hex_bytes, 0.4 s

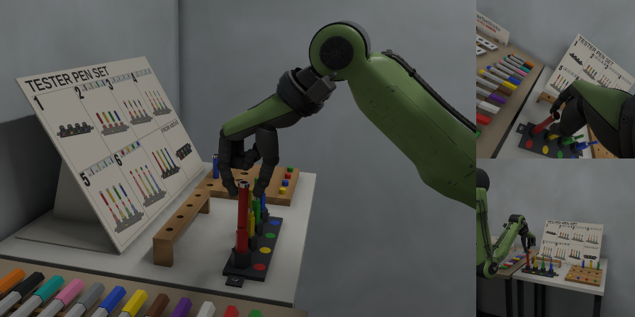R 16 226 558, -3 100 1, -93 -3 37, 8, tips 9 30 125, 22 61 126, 7 45 72, -10 41 64. Camera 1208, 1 31 95, 100 -3 0

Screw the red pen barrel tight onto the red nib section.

800800800800800800FFF8458867F77DC7777EB800800800800800800
